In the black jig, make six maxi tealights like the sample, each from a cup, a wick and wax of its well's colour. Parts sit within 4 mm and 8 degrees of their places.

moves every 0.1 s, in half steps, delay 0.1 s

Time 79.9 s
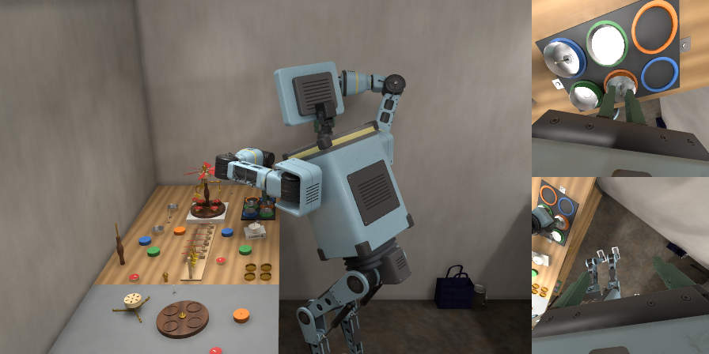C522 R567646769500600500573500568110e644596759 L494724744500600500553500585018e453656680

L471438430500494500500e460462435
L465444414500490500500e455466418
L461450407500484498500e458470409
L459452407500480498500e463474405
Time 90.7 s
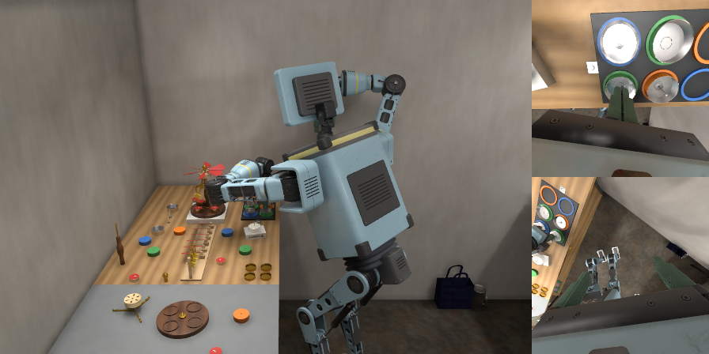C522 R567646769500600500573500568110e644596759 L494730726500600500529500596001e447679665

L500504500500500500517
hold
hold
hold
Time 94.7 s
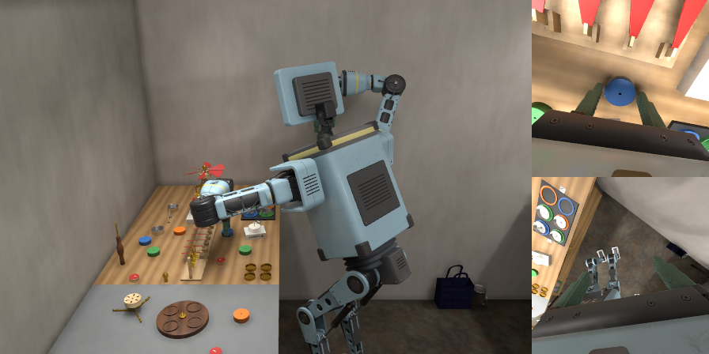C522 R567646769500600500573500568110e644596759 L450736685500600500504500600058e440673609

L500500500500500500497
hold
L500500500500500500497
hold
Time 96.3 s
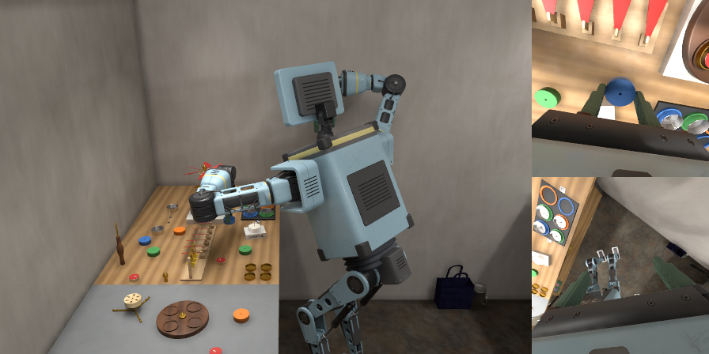C522 R567646769500600500573500568110e644596759 L456721693500600500509500600051e438670618

L550486585500516500500e495500602
L550494585500516500500e502502603
L550496585500516500500e507504598
L549498583500516500500e515504595
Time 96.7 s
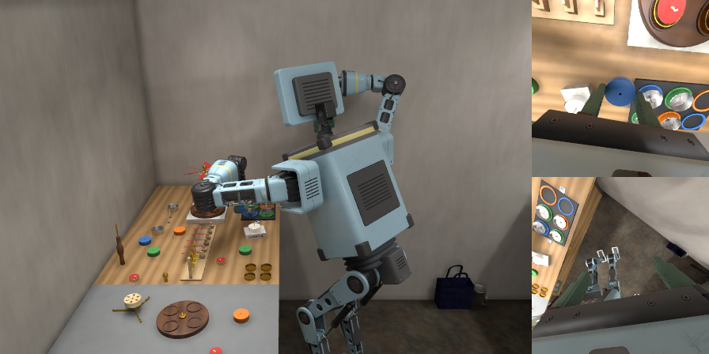C522 R567646769501600500573500568110e644596759 L466719712500600499521500598051e438670641

L544500576500514500500e519502586
L536504561502510500500
L525510545502506500500
L514512522
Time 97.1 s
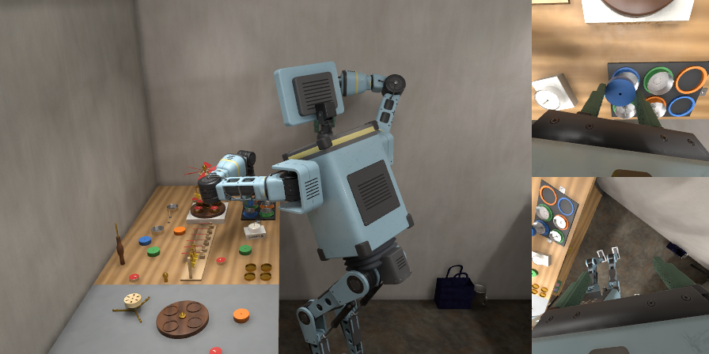C522 R567646769501600500573500568110e644596759 L474719726500600500529500596051e442671656

L505514507500502500500
L500510502
L500506500
L500502500
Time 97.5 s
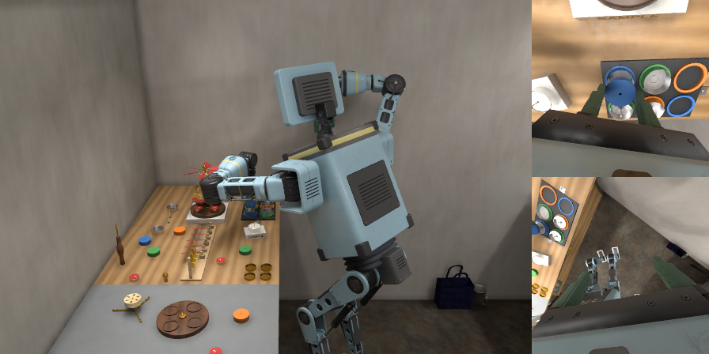C522 R567646769500600500573500568110e644596759 L475722727500600500530500595051e443672657

hold
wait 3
L500512500
L500526500
L500532500
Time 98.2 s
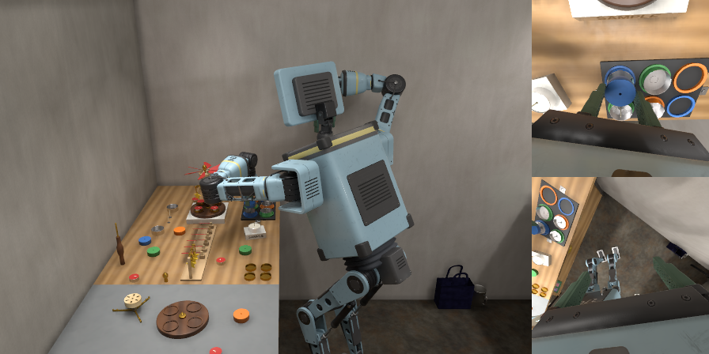C522 R567646769500600500573500568110e644596759 L475723727500600500530500595051e443674657

L500528500
L500526500
L500522500
L500514500
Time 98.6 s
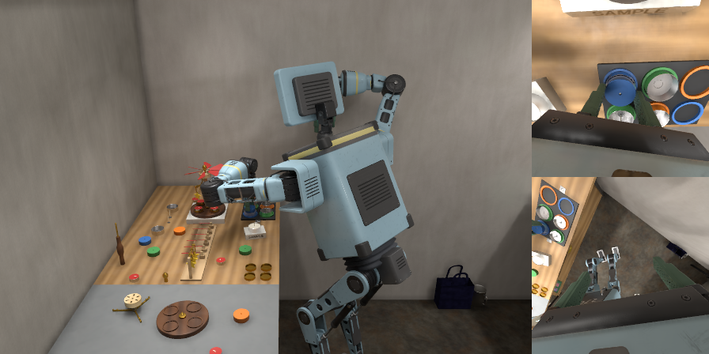C522 R567646769500600500573500568110e644596759 L475730727500600500530500595051e443677657

L500506500500500500512
hold
hold
hold
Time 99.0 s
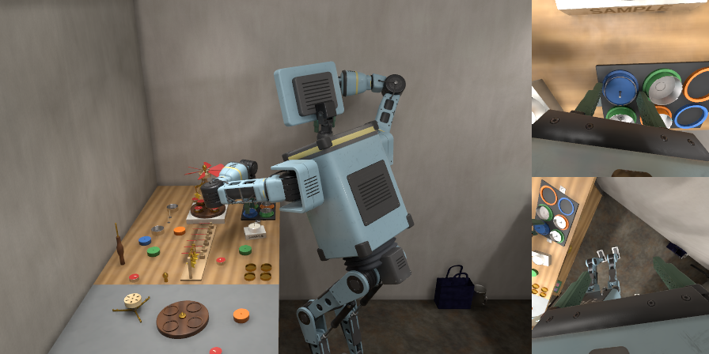C522 R567646769500600500573500568110e644596759 L475731727500600500530500595063e443677657

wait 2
L500486500
L499470496
L498452472
L497442444499500496503e479468453
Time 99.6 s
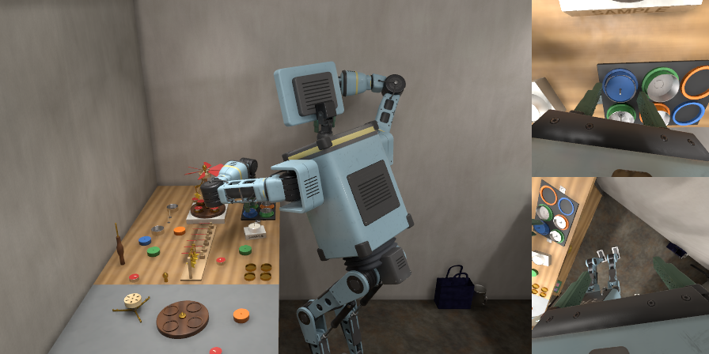C522 R567646769500600500573500568110e644596759 L475727726500600500530500595063e442675655

L497448417497500490500
L497460401496500486500
L498470393496500486500
L499476391494500487500
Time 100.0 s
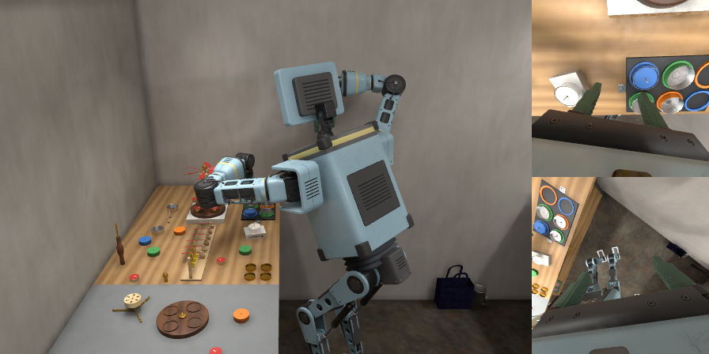C522 R567646769500600500573500568110e644596759 L474716707507600498530499595066e438670636

L499478389494500485500
L499480389493500483500
L497484387494500485500
L497488387494500485500
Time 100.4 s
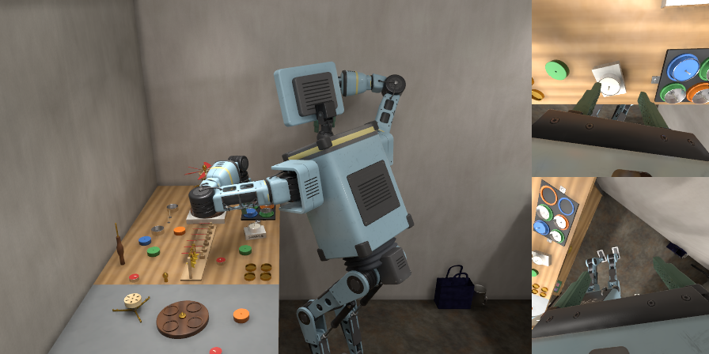C522 R567646769500600500573500568110e644596760 L474711683518598495530500595066e439667611

L499496389494500485500
L499508391496500484500
L499530399496500484500
L498550409494500487500
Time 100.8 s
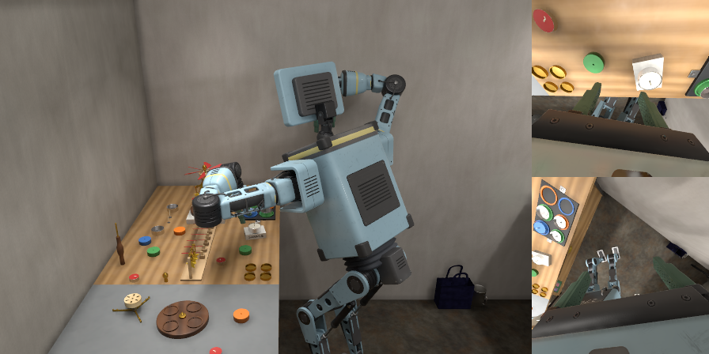C522 R567646769500600500573500568110e644596760 L474712659528596492530499596066e450662585

L498554432495500491500
L497550456
L499538478500500498500
L500528490
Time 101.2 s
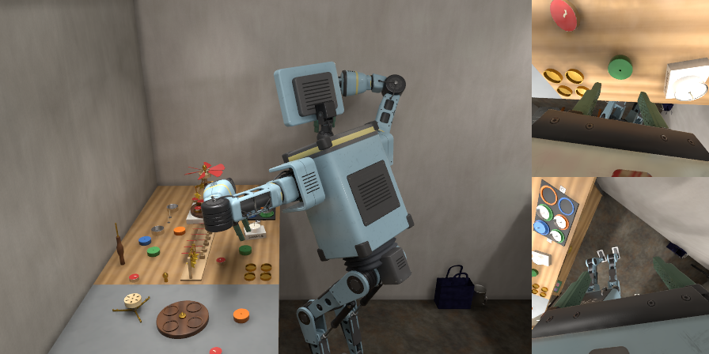C522 R567646769500600500573500568110e644596759 L473723646534593489530500596066e456660575

L500516498
hold
L500502502
hold
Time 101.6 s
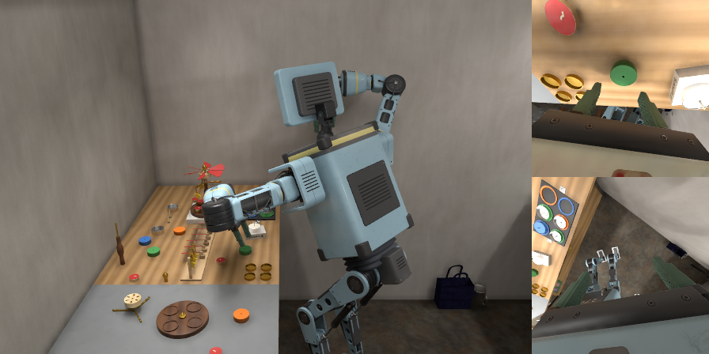C522 R567646769500600500573500568110e644596759 L474726646534593490530500596066e456660576

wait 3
L498512500500500500497
L498526502
L500538502500500500496
L500544502
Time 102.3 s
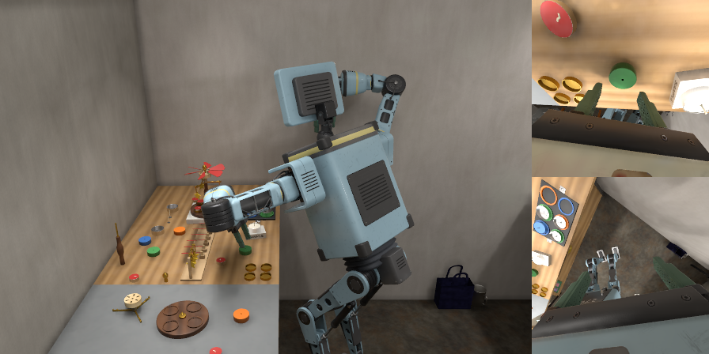C522 R567646769500600500573500568110e644596759 L473730646534593489530500596058e455661577

L500532500
L500516500
hold
hold
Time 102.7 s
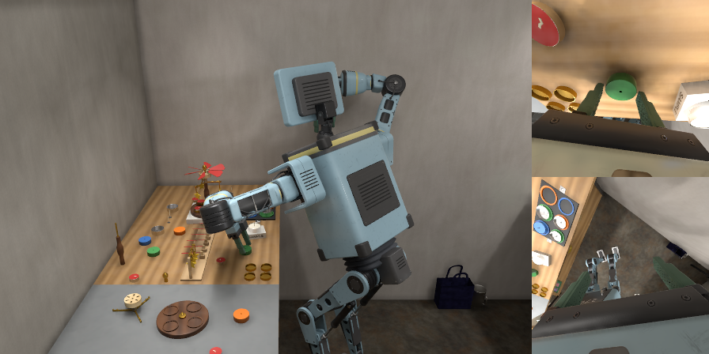C522 R567646769500600500573500568110e644596759 L473736646534593490530500596058e455663578

L500500500500500500497
hold
L500500500500500500497
hold
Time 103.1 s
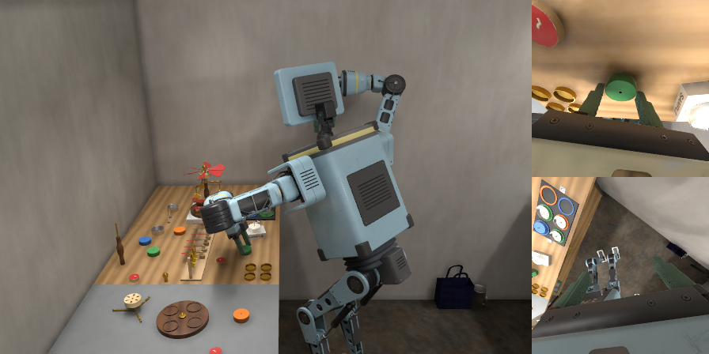C522 R567646769500600500573500568110e644596759 L473736646534593489530500596053e455663578

L500500500500500500497
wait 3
L500486500500500500497
L498468502
L496442513
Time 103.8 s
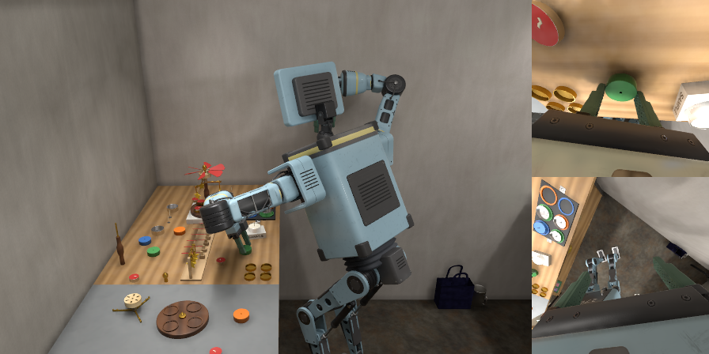C522 R567646769500600500573500568110e644596759 L473734646534593489530500596052e455662577

L494422525
L488422552
L481434576e453516574
L476450593
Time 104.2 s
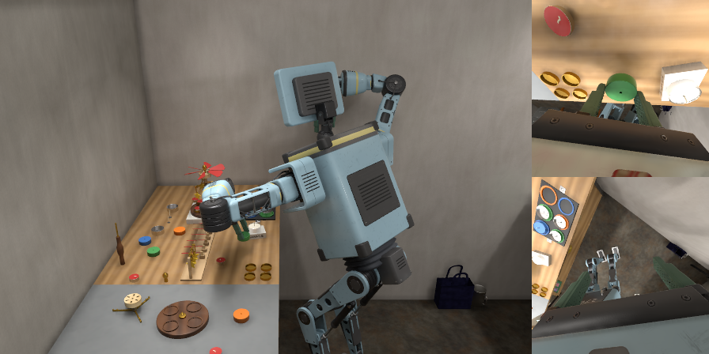C522 R567646769500600500573500568110e644596759 L471718654534593490530500595052e449663585

L475462603
L486472605
L496476606
L509484608
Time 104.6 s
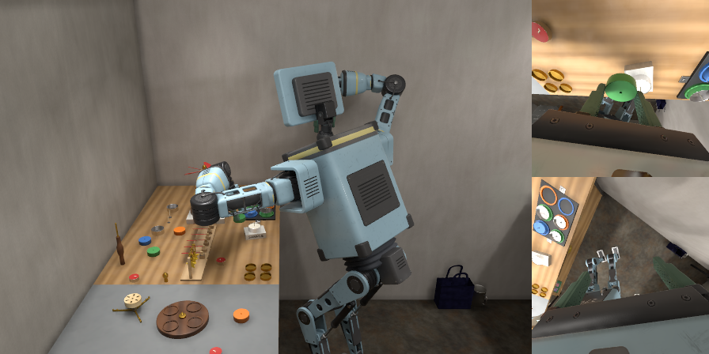C522 R567646769501600500573500568110e644596759 L467710677535593489530500595052e439667609

L520492606
L534502602
L545508598e500504605
L558516590
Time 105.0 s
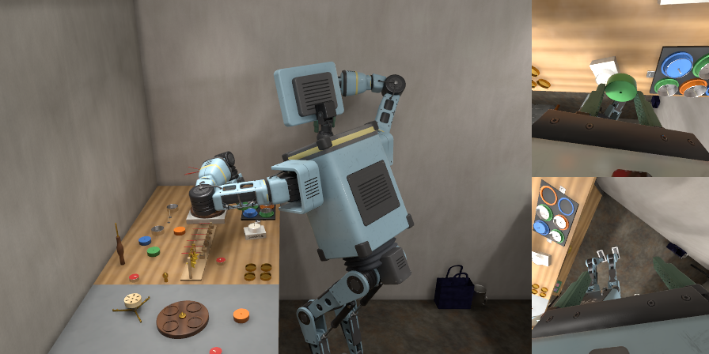C522 R567646769501600500573500568110e644596759 L473709700535593489530500595052e437669634

L567522583500500502500
L572528574
L571530568
L559530556
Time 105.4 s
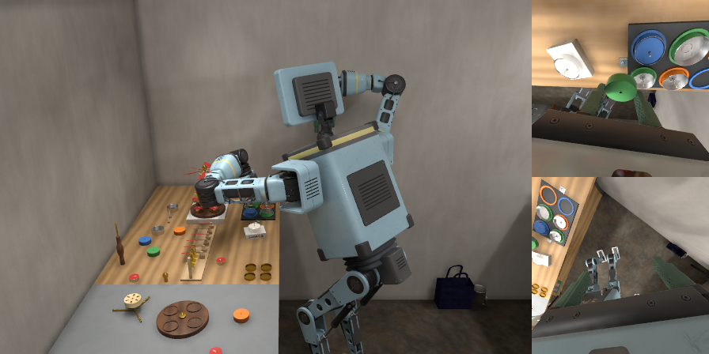C522 R567646769501600500573500568110e644596759 L487714717534593489530501595052e442673654

L545528542
L526524524
L512520510
L505514503
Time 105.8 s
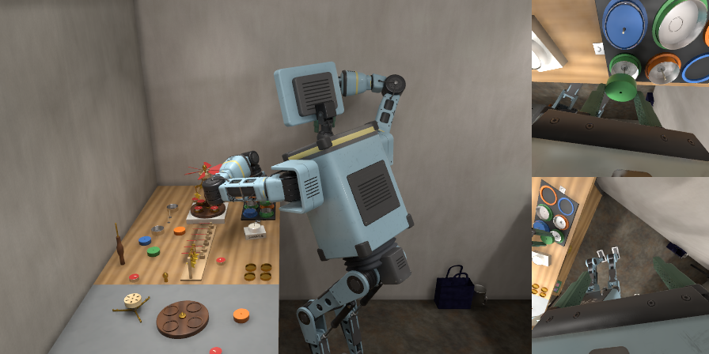C522 R567646769500600500573500568110e644596759 L496720725534593489530501595052e445676662

hold
L500502500
hold
hold
hold
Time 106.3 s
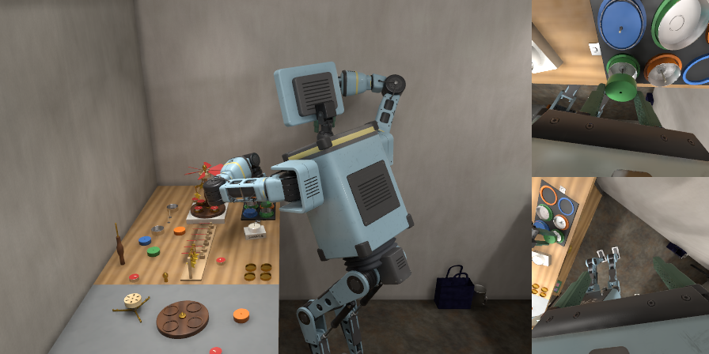C522 R567646769500600500573500568110e644596759 L496721726534593489530500595052e445677662

hold
L500512500
L500524498
L500530498
L498528500e499506496
L500524500
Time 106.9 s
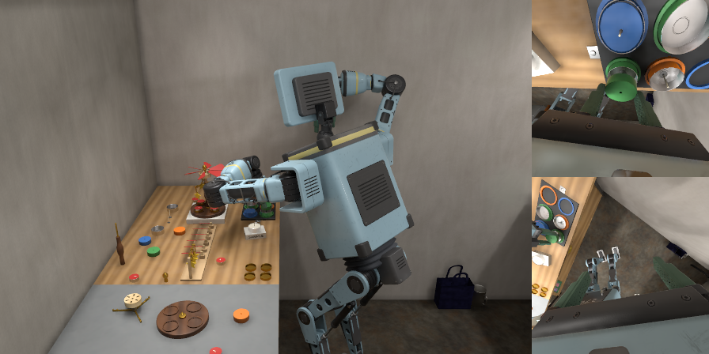C522 R567646769500600500573500568110e644596759 L496726725534593489530500595052e445679661

L500518500
L500514500
L500508500500500500510
L500502500
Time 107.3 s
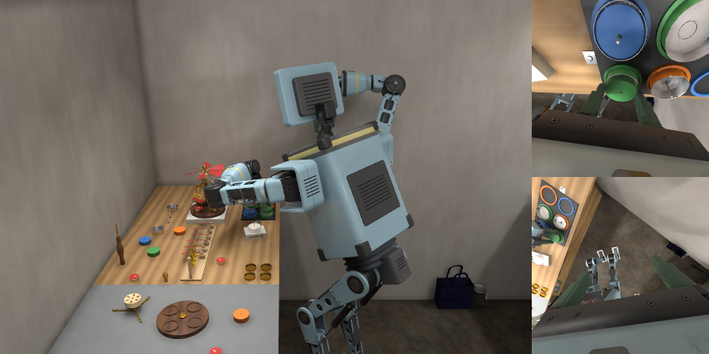C522 R567646769500600500573500568110e644596759 L496730726534593489530500595052e446680661

hold
hold
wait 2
L500486500
L497472496
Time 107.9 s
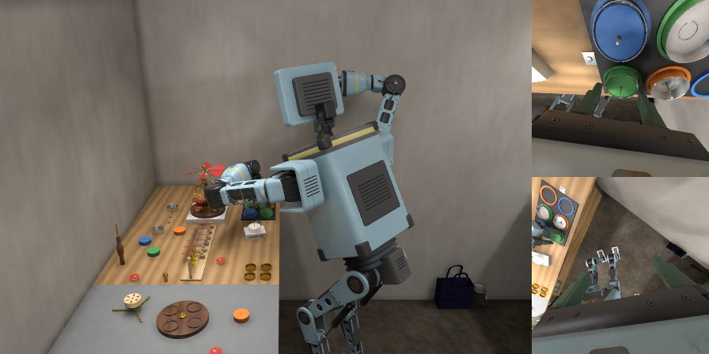C522 R567646769500600500573500568110e644596759 L496730726534593489530500595062e446680661

L485454480
L470442460500500500504
L456448440
L448458425500500498500
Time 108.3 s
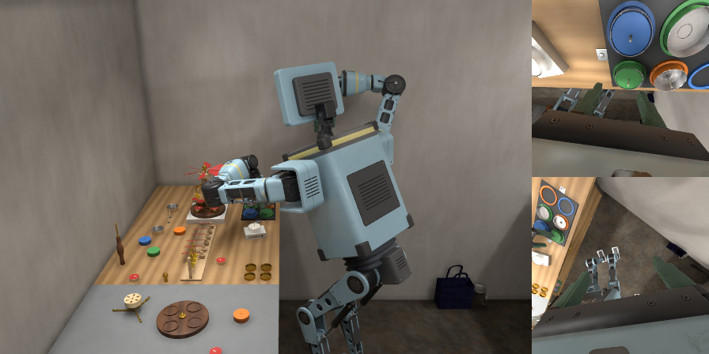C522 R567646769500600500573500568110e644596759 L491719719534593489530500596066e441675652

L448470415499500496500
L452476410497500496500e483482401
L459484405e488478397
L467488402497500496500
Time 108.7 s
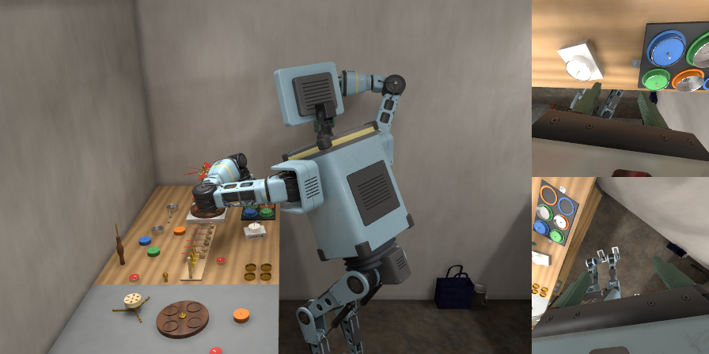C522 R567646769500600500573500568110e644596759 L480713700536593489529500596066e437671630

L474492397
L478492396499500496500
L482496396
L484498395497500496500
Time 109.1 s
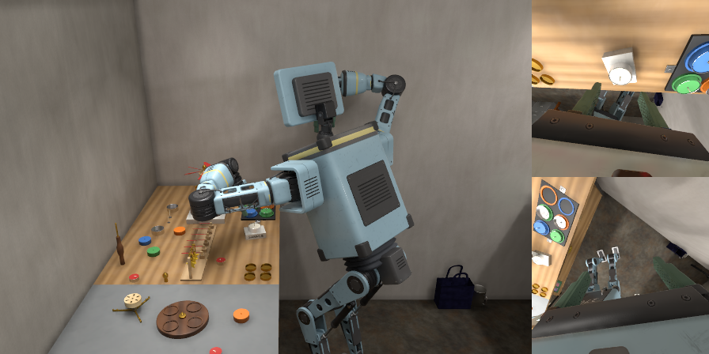C522 R567646769500600500573500568110e644596759 L475711678538592489529499596066e441667605

L488500395
L490500394498502498500
L492502394497502496500
L492504394
